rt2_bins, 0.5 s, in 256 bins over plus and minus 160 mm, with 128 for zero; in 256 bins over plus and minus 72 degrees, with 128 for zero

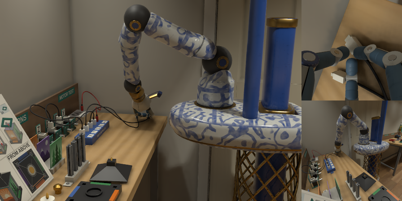R 373 -241 28, -11 -70 -71, 10 70 -71, 8, tips 0 -13 145, 10 6 144, -10 6 144. Base. Camera 66 1374 510, 17 -95 -25, -98 -18 0

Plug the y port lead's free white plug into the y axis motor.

0 127 126 118 128 128 128 227 128 118 134 141 136 137 116 136 136 128 128 128
